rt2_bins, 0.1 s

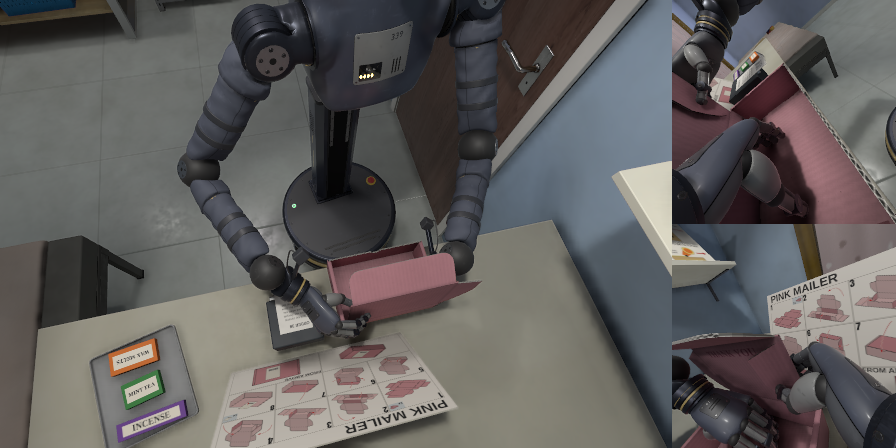R 550 -196 961, 17 85 -49, 98 -10 16, 3, tips 15 42 122, 20 60 125, 4 59 124, -12 59 120, -27 59 109. L 504 -83 834, 1 -3 -100, 9 100 -3, 95, tips 14 12 123, 21 -99 126, 4 -97 124, -13 -100 121, -28 -99 105. Base. Camera 634 -320 1739, -35 17 -92, 36 93 4

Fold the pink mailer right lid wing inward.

0 128 127 128 128 128 128 255 128 128 128 128 128 128 128 128 128 128 128 128 128 128 128 128 127 128 128 128 128 43 128 128 128 128 128 128 128 128 128 128 128 128 128 128 128 128 128 128
